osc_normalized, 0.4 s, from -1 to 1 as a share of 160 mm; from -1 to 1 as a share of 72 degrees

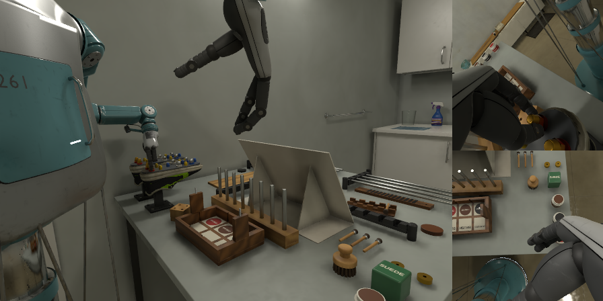R 412 -6 423, -72 23 -66, 69 19 -69, 96, tips 15 -12 123, 21 106 124, 4 106 125. L 59 533 184, 1 0 -100, -51 86 0, 3, tips 15 -34 124, 19 -59 125, 7 -45 62. Base. Camera 482 -394 416, -13 97 -18, 99 13 -4

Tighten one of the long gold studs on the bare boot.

[0.000, 0.000, 0.000, 0.000, 0.000, 0.000, -1.00, 0.000, 0.000, 0.000, 0.000, 0.000, 0.000, 0.000, 0.000, 0.000, -0.001, -0.009, -0.001, 0.003, 0.000, -0.687, 1.00, 0.007, 0.014, 0.011, 0.000, 0.000, 0.000, 0.000, 0.000, 0.000, 0.000, 0.000, 0.000]
